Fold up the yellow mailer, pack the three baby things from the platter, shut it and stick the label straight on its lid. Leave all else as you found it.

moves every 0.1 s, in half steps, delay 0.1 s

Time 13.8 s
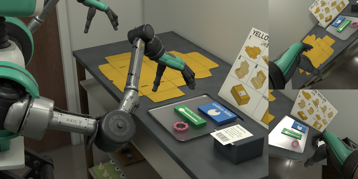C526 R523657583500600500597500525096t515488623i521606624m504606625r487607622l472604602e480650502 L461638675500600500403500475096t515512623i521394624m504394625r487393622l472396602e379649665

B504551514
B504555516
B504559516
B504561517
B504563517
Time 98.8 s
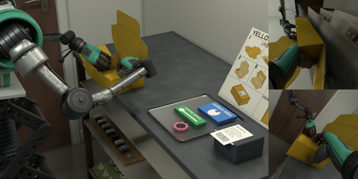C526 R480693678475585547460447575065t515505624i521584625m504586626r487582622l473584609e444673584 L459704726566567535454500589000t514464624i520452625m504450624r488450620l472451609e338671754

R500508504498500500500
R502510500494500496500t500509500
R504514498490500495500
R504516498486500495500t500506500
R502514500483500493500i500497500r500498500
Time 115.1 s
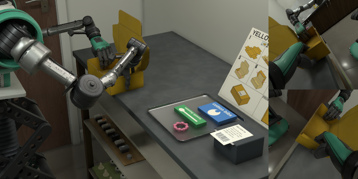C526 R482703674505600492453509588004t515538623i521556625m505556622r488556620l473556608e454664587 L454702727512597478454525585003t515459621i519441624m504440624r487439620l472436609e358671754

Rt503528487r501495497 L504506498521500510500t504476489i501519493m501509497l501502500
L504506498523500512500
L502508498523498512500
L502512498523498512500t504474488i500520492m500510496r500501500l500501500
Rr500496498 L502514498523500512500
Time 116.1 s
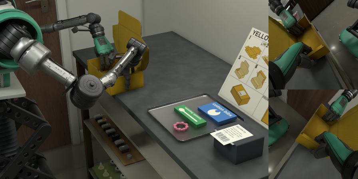C526 R482703674505600492453509588004t515538623i521556625m505556622r488557619l473556608e454664587 L455703726497600508452491587003t515461623i522443625m504442623r487441620l473439609e367666756

hold
L498516504
R502508498 L500510504
R504502502 L502504504
R506498504500500502500 L506498504498500502500m500508496r501503499l500501500
R510494505504502504500 L512494505496500500500
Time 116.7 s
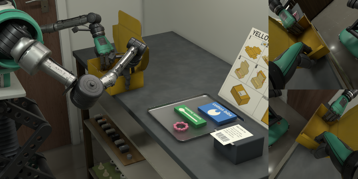C526 R482703674504600491453510588004t515538623i521556625m505556622r488556619l473556608e454664588 L455703726496600509452490587004t515461623i520443625m505442623r487441621l473440609e368666755

R518494505508504503500 L523492508492502497500
R525496506512504505500 L529494512487504493500
R527498506515504507500 L533498514485506491500
R527498508515504507500 L531500514485504493500
R516500505510504503500 L521500508490502495500
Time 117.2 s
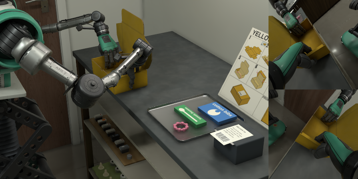C526 R487702676500600499454501589004t515538623i521556625m505556622r488556619l473556608e454664589 L461702729499600501454499589003t515462623i520443625m505443623r488442621l473441609e371666754

hold
hold
hold
B500499500
B503491500
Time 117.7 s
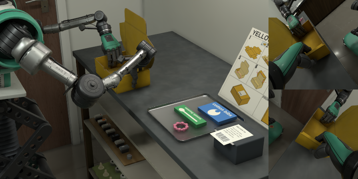C526 R489702677498600503456496590004t515538623i521556625m505556622r488557619l472557608e454664590 L463702730502600496455504589003t515462623i520443625m505443623r488442621l473441609e373666753

B507477500
B511465501
Rm500489494r501496498l501499500 L507500487502500502500 B512464501
B509473500
hold
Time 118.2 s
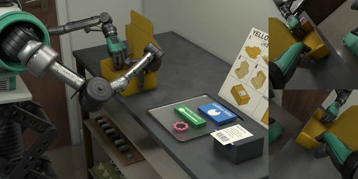C526 R498702668498600503455496589004t515538623i521556625m505556622r488557619l473557609e462664581 L472702721501600497455503589003t515462623i520443625m505443623r488442621l473441609e381666744

hold
hold
Rt503527488r500497499 Li500516493m500509495l500501500
hold
hold
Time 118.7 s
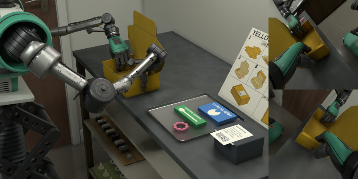C526 R499702667499600503455497589004t515538623i521556625m505556622r488557619l473557609e464664579 L473702719502600497455504589003t515462623i521443625m504443623r488442621l473441609e383666742

hold
Li497515494l500501500
hold
hold
R502502498500500500500t503524489i499490496m500490494 L502504498
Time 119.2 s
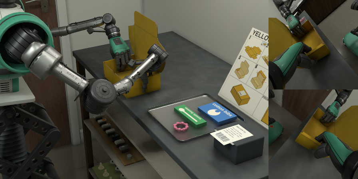C526 R500702666498600503456496590004t515538623i521556625m505556622r488557620l473557609e464664578 L474702719501600497455503589003t515462623i521443625m504443623r488442621l473442609e384666742

R500504498t501512496i500496498m500495497r500499499 L500506500
R498506500t500499500i500501500m501500500r500501500l500501500 L498510500
Rt500499500m500501500 L498508500
R498494498t500499500i500502500m500502500r500502500l500502500 L500508500
R498480496t500499500i500502500m500502500r500503500l500503500
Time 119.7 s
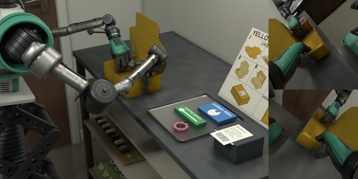C526 R500703666498600503455497589007t515535623i521558625m505558622r488558620l473558609e464664578 L474703718502600497455504589003t515461623i521443625m504443623r488442621l472442609e384666742

R500462496500502500500t500497500i500504500m500503500r500504500l500504500
R500448496498502500500t500488500i500510500m500511501r500511501l499512500
R498430502494500498500t500484500i500515500m499516502r500512502l500514501 Lt503473487i499516493r500503499l501502499
R495420510490500495500t501482500i500518500m499520502r500517502l499517501
R479432536475500488500t501487501r500513501l500513500
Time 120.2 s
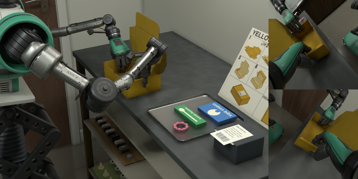C526 R499692665499600501456498590030t514524624i522569625m505570624r488569621l472570609e466662578 L474703718502600497455504589003t515461623i520443625m504443623r488442621l473442609e384666742

R462458561463500483500m500506501l500509499
R454482578454500479500
R458500577454500479500
R476526558467500484500
R499552536483500491500 Lr500503499l501500500
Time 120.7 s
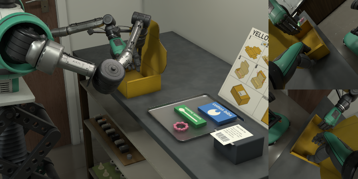C526 R491683678514595471458532585055t515511625i522581625m504582626r488582622l472584609e472653597 L474703718502600497456504590003t515461623i519443625m504443623r488442621l473442609e384666742

R513570517494500496500
R519572509500500498500
R517562507
R512552505 Lm501510495l499500500
R508540503
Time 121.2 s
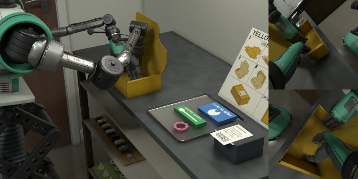C526 R493698683517591463460541582055t515511625i522581625m504582626r488582622l472585609e470655605 L474703718502600497456504589003t515461623i519443625m504443623r487442621l473442609e384666742

R506530502
R504524500i499503501
R506522496m499504501
Ri498507502m499506501
Ri498509502m499507501
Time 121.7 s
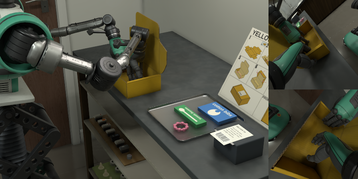C526 R493702684517592465459539583050t515511625i522576624m504577624r488582622l472585609e469656605 L474703718502600497455504589003t515461623i519443625m505443623r487442621l472441609e384666742

Ri498511502m499508502 L504502502
Ri498512501m500508501
Ri498513501m500508501 L504502502500500500500r500504498l501501500
Ri498514500m500508501
Ri498515500m500508501 Lt503477490i501514494m500509495
Ri498516500m500508502 Lt501490497i501506498m500504498r500501500
Ri497517500m500508502 Lt500501500i499500500m500499500r500499500l499499500
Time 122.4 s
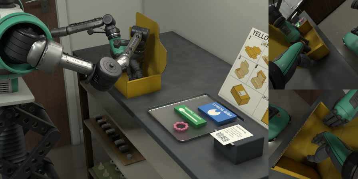C526 R493702684517592466459538583052t515511625i522577625m504581624r488582622l472585609e469656605 L474703718502600497456504590004t515462623i521443625m505443623r487442621l473442609e384666742

Ri497518500m500508502 Li499499500r500498500l499498500
Ri497518500m500508502 Lt500501500i499498500m500498500r500498500l500497500
Ri497519500m500508502 Lt500501500i499498500m500498500r500497500l500497500
Rm500508502 Lt500504500i499495500m500495500r500495500l500495500
Ri498520499 Lt500510500i501492500m500492501r500493501l500491500
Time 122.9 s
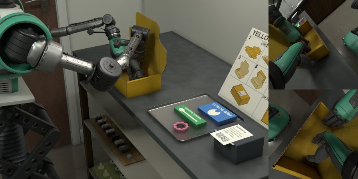C526 R494701684517592466459538583054t515511625i521578625m504582625r488582622l472585609e469656605 L474703718502600497455504589010t515465624i519440625m505440623r487439621l472438609e384666742

Lm499493501
Ri498520499 Lm499497501
Ri498521499 Lt500501501i501499500r501498500
Lm500500501
Ri499521498
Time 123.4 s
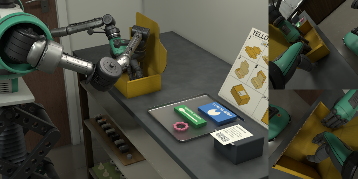C526 R494701684517593466459538583055t515511625i520580626m504582625r488582622l472585609e469656605 L474703718502600497455504589026t515474624i521433625m504433625r487432622l472430609e384666742

R504526498i499521498m499507502 L502490506
Rm499507501 L503472512498500500500
Ri500521498 L501446514490500497500
L501428514479500490500
Ri500522497m498507501 L504432524469494482500
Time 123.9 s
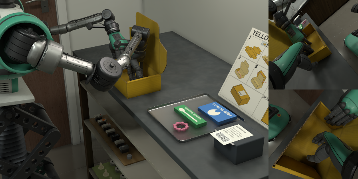C526 R494701684517593466459538583055t515511625i520581625m505582625r488582622l472585609e469656605 L474694720504600493455508589026t515474625i521433625m504432625r488432622l472430609e384665743

L509450541462486477500
L512472557460480473500
Rm498506502 L515490567462476471500
Ri501522499 L517502571462472469500
L519506571462470469500
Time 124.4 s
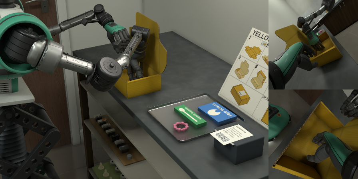C526 R494701684517592466459538583056t515511625i520581625m504583625r488582622l472585609e469656605 L476684730530589465450546573026t515474625i521433625m504432625r488432622l472430609e377668743

Rm498506502 L519506569462472469500
Ri501522498 L521504569464472471500
L527504568464472471500
L537502565466472470500
L557500544474482480500
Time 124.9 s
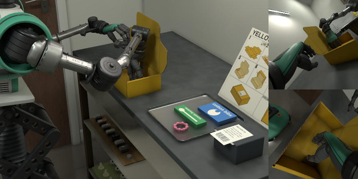C526 R494701684517593466459538583056t515511625i521581625m504583625r488582622l472585609e469656605 L482683747562562452453578540026t515474625i521433625m504433625r488432622l473430609e375675737

Ri501523498m498505502 L575496514487496491500
L571494479496512498500
Rm499505501 L551498454500520500500
L512502451502516500500
L477500462e462530495
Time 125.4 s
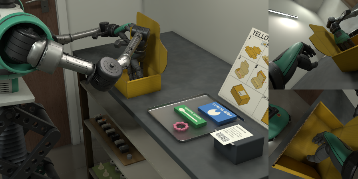C526 R494701684517593466459538583055t515511625i521581625m504582626r488582622l472585609e469656605 L496682744564553444460585534026t515474625i521433625m504433625r488432622l473430609e391669734

L452500474500498502500
L444496478500492500500
Ri500524498 L444496474498486500500
L447494466498482500500
L458494453498474500500
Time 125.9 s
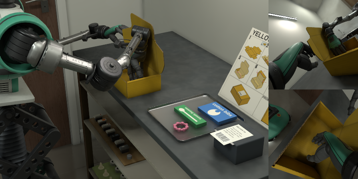C526 R494701684517593466459538583055t515511625i521581625m504582626r488582622l472585609e469656605 L483680737567553449458585532026t515473625i521433625m504433625r488432622l473430609e375680731

Rm499504501 L472492442500468500500
Rm500504501 L489492433500460500500i501499500
L509494429498454500500e432524449
Ri500525497 L525496436498454500500
L534498449498458500500i501497501
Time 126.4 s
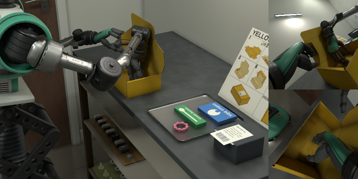C526 R494701684517593466459538583056t515511625i521581626m504583626r488582622l472585609e469656605 L479678722580554474449584516025t515474625i521434625m504433625r488432622l473430609e353688720

Ri499525497 L539498461500462498500i501497501e510520443
Rm500503500 L550500468500462498500i501497501
L558500476500460498500e562534357
L557504486500466500500i500497501e564518367
L544506497500476502500e551504404
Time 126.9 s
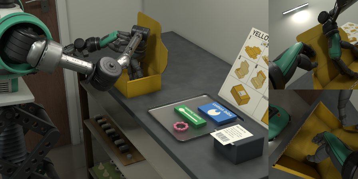C526 R494701684517593466459538583056t515511625i521581626m503583625r488582622l472585609e469656605 L490677714585552502448585499026t515474625i522433625m504433625r488432622l473430609e357694700

L508504505500500502500
Rm501501501 L471504512500522502500
L447504520500538504500e430474660
Rm501501500 L442504528501546508500e436456657
Rm501501500 L446502534503548514500i499500500e454450630
